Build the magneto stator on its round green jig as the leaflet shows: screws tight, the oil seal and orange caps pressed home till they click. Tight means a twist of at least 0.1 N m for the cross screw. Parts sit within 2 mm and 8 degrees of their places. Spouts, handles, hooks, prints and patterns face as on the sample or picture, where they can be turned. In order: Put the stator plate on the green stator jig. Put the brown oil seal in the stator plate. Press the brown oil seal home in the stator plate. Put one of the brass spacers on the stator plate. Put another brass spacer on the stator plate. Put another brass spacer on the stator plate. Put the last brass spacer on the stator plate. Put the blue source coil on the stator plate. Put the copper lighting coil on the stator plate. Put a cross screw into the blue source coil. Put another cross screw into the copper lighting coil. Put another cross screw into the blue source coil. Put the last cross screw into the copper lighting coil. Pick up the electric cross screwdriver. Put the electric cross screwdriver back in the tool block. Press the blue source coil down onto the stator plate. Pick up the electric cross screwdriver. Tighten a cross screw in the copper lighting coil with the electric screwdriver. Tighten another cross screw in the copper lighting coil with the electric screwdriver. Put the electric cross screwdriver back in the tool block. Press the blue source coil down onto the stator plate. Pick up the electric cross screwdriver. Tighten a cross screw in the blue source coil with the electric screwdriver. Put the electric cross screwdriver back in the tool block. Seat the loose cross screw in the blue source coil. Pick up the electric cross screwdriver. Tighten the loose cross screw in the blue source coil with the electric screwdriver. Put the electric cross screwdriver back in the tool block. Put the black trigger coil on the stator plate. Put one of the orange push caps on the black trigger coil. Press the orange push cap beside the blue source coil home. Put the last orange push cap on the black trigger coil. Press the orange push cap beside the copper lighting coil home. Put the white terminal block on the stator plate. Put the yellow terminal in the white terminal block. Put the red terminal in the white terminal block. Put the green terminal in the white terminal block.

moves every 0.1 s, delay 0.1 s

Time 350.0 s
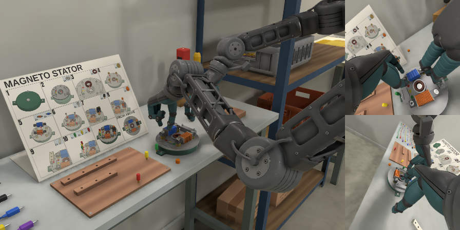C525 R527610500499600500413499451086t515496625i524598625m506597625r490540566e632537534 L491615486503600503574500433012t514472625i515435625m507457574r490460566e544589388

R508498503500501500500
L501501500
R499500500
hold
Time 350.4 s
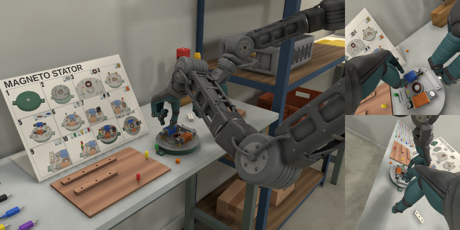C525 R531609501499600500412500452087t515496625i524598625m506597625r490540566e635537536 L493615487501600500574500433012t514472625i515435625m507457574r490460566e544589389

Lt500494500i500504500
hold
Lt500494500i500504500
Lt500494500i500504500
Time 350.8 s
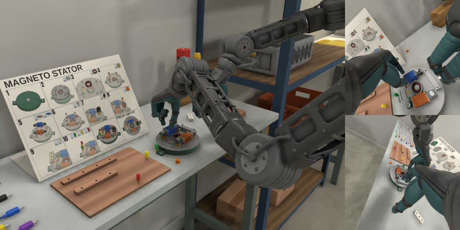C525 R531609501500600500412500452087t515496625i524598625m506597625r490540566e634537535 L493615487501600501574500432005t515467625i515438625m507457574r490460566e544589389

Lt500495500i500504500
Lt500495500i500505500
Lt500495500i500505500
Lt500495500i500505500
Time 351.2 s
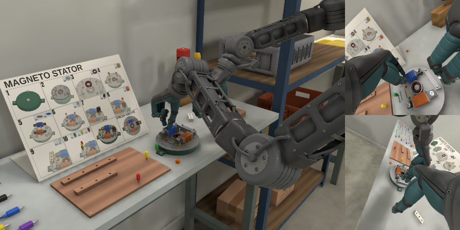C525 R531609501500600500412500452087t515496625i524598625m506597625r490540566e634537535 L493615487501600501574500432000t515462625i516443626m507456574r490460566e544589389

Li500505500
Lt501495498i501505498
Lt502480492i503519492m500500498r500499498
Lt503474488i505524488m500500497r500500497
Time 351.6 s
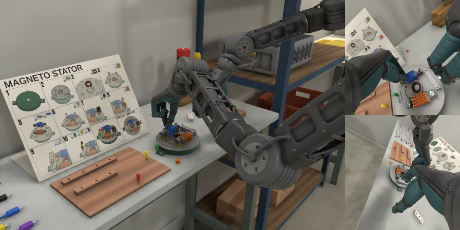C525 R531609501500600500412500452087t515496625i524598625m506597625r490540566e634537535 L493615487501600501574500432000t515458625i517447626m507456574r490460566e544589389

Lt502484494i500515494m500500497r500500497
Lt502497499i495503499m500500497r500500497
Lt505503501i498497501m500500497r500500497
Lm500500497r500500497
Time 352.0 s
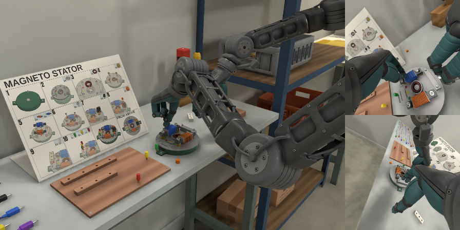C525 R531609501500600500412500452087t515496625i524598625m506597625r490540566e634537535 L493615487501600501574500432000t509452622i518452624m507456570r490460562e544589389

Li500499500m500500497r500499498
Lt506501500
Lt505501500i501499501m500500499r500499501
Li501498501m500500501
hold
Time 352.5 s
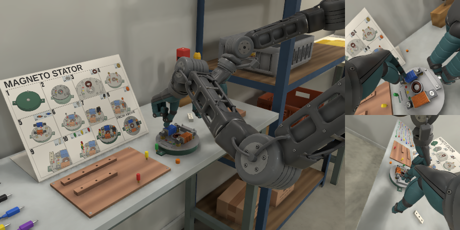C525 R531609501500600500412500452087t515496625i524598625m506597625r490540566e634537535 L493615487501600501574500432000t509454621i519451625m507456567r490459560e544589389

hold
hold
L499499500
Lt504501500
hold
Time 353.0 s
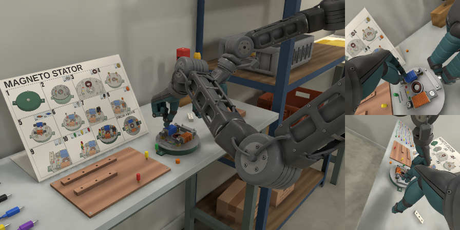C525 R531609501500600500412500452087t515496625i524598625m506597625r490540566e634537535 L492615487501600501574500432000t509454621i519451625m507456568r490458560e544589389

Lt504502500
Li501498501
Lt503500500i501497501
Lt502503501i501490503m500501504
Lt499523505i502473504m499498524r500501501
Lt501539505i503461502m498479547r500501503
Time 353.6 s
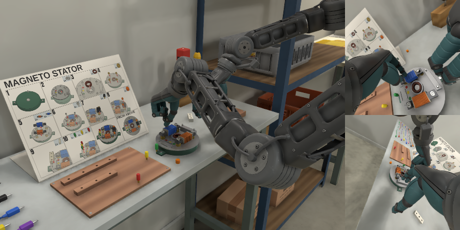C525 R531609501500600500412500452087t515496625i524598625m506597625r490540566e634537535 L492615487501600501574500432000t511457621i520444627m507457571r490458560e544589389

Lt503547501i505454496m499445550r500501505
Lt504536498m501446532
Lt503520497m502463509r500500503
Lt501511498i500496499m501482500
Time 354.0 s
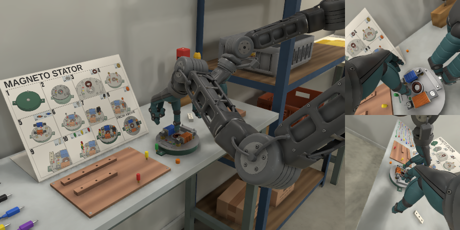C525 R531609501500600500412500452087t515496625i524598625m506597625r490540566e634537535 L492615487501600501574500432091t513507624i525395625m506406626r490460565e544589389

hold
Li499500500
R499500500 Lt501491502i499505502m500506500
R496501500500499500500 L500500501t501484502i499512501m500511500
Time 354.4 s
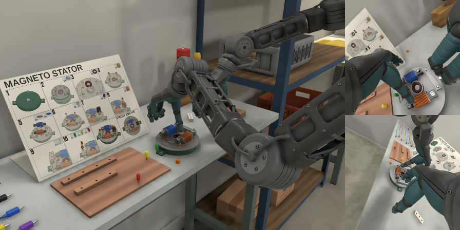C525 R531609501500600500412500452087t515496625i524598625m506597625r490540566e634537535 L492615487501600501574500432096t514513622i525395625m506394626r490460566e544589389

R494502499500498500500 L501500501t501485502m500511500
R492502499500498500500 L501500501i500510500m500511500
R492502499500498500500 L501500501501500499500t500495500i500509499m500512499
R492502500500497500500 L501500501t500499499i500510500m500512500
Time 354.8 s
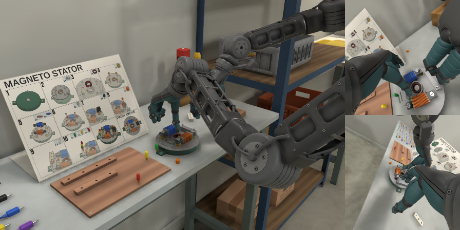C525 R528610501500600500413500450087t515496625i524598625m506597625r490540566e632539533 L493615488501600501574500432072t515496627i524409626m506409626r490460566e544589389

R492502500500497500500 L501500501t500499498i500510500m500512500
R491502499500497500500 Lt500492499i500512500m500512500
R491502499 L501501501501501500500t500491500i500512500m500511500
R491502498500498500500 L501500501t500489500i500506500m500505500
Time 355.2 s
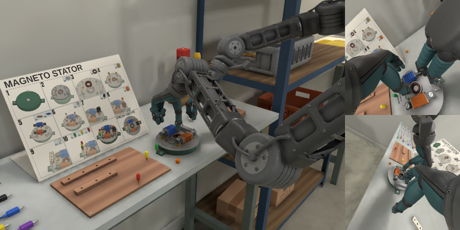C525 R524611501500600500415500447087t515496625i524598625m506597625r490540566e628541531 L493615488502600502574500432052t515491624i524423626m506425625r490460566e544589389

R492502499500497500500 L501500501501500499500t500489500i500505500m500504500
R492503500500497500500 L501500501t500490500
R493504500500498500500 L501501501t500491498i499507498m500507498r500500499
R494504499500498500500 L501501501t500497500i500501500m500501500r500501500
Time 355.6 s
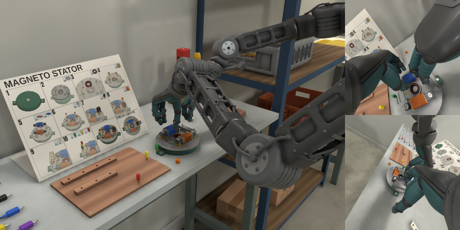C525 R521612501500600500417500444087t515496625i524598625m506597625r490540566e625543528 L494615489503600503573500432033t515478625i524430626m506430625r490460566e544589389

R495504499 L501500501500500499500t500499500i500499500m500499500
R495504500500499500500 L501500501501500499500m500497501
R495505500500498500500 L501500501
R496505500 Lr500499500
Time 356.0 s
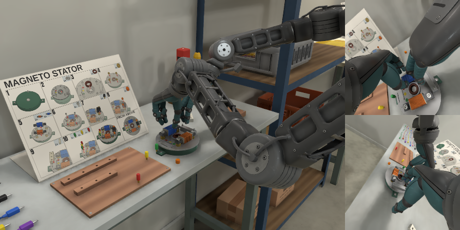C525 R518614500500600500419500442087t515496625i524598625m506597625r490540566e622545525 L494615489504600504573500432031t515476624i524431625m506431625r490460566e544589390

R498506500 L501500501
R499505500 L501500502501500499500
R499505500
R499505500
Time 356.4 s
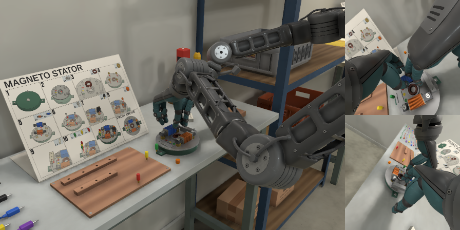C525 R518616500500600500419500441087t515496625i524598625m506597625r490540566e621546524 L495615490504600505573500432031t515476624i524430625m506430625r490460566e545589390

R499505500 L500500501
R500505500 L501500501
R500505500 L501500501501500499500
R500506500 L501500501
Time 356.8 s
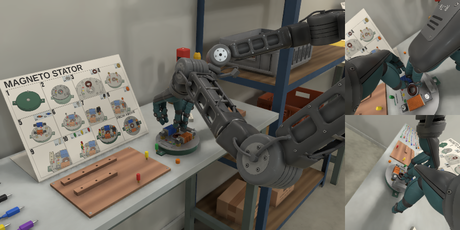C525 R517618500500600500419500441087t515496625i524598625m506597625r490540566e621548523 L495615490505600505573500432031t515476624i524430625m506430625r490460566e545589390

R499505499 L501500501
hold
hold
R500500500
